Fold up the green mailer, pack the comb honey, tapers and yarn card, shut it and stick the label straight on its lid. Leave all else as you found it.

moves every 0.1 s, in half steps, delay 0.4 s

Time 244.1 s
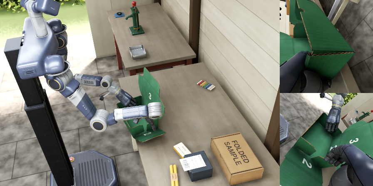C538 R494794542515599507461499592061t515508624i521583625m504585625r487586622l473584609e429764527 L461824621548580536451490586006t514458623i520438623m504437624r488436621l473435609e352777642

R531522445500498497500t501513498i500494499m500498499
R526532452500500497500t500501500i500499500m500498500
R520546465500500497500t500507500i500496500m500496500
R512560482t500494500i500502500m500499500
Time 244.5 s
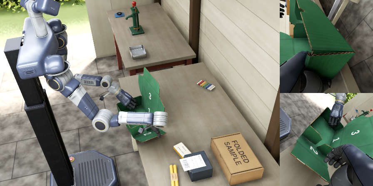C538 R501798528517598509460499592054t515512625i521581626m504582625r487581622l473583609e436757519 L461824621548580536451490586006t514458623i520438623m504437624r488436621l473435609e352777642

R498546512t500496500i500502500
R482508547m500501500
R475478567
R471466569m500512503
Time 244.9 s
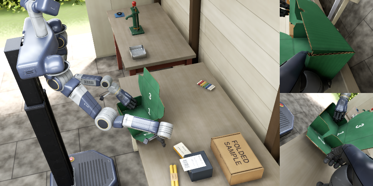C538 R506805520518598509460499591045t515519624i521578625m504580625r487581622l473583609e440752516 L461824621548580536451490586006t514458623i520438623m504437624r488436621l473435609e352777642

R471466572i500508500m500517503r500505500
R469466577i501510500m500520503r500506500
R465474585i501512501m500522503r500507500
R462484592496498502500i501510501m500522503
